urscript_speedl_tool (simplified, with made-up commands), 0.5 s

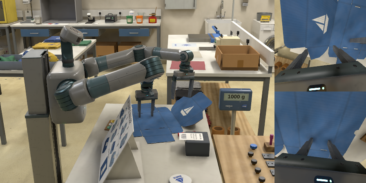R 37 801 1891, -3 98 20, -99 0 -16, 67. L 264 720 1982, -9 100 -1, -90 -9 -43, 113. Base. Camera 1617, -1 33 95, 100 2 0

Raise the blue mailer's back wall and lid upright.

right: speedl(in_tool([-0.001, 0.000, 0.000, 0.00, 0.00, 0.00]), a=5)
right: rq_move(120)
left: speedl(in_tool([0.018, -0.088, 0.105, 0.03, 0.00, 0.00]), a=5)
left: rq_move(36)
set_base([-0.001, 0.000, 0.000])
